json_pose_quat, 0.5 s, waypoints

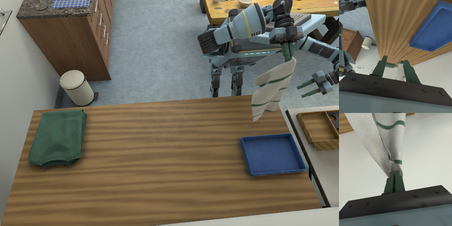R 521 -113 607, 90 0 -43, 0 100 0, 3. L 488 144 305, -1 -70 -71, 100 -1 -1, 45. Base. Camera 1021 -651 1172, -49 7 -87, 12 99 1
{"right": {"position": [0.521, -0.113, 0.607], "rotation": [0.535, 0.001, 0.845, -0.001], "gripper": 0.003}, "left": {"position": [0.488, 0.144, 0.305], "rotation": [0.265, 0.657, 0.651, -0.274], "gripper": 0.045}, "base": [0.000, 0.000, 0.000]}

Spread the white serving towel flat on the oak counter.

{"right": {"gripper": 0.005}, "base": [0.000, -0.014, 0.000]}
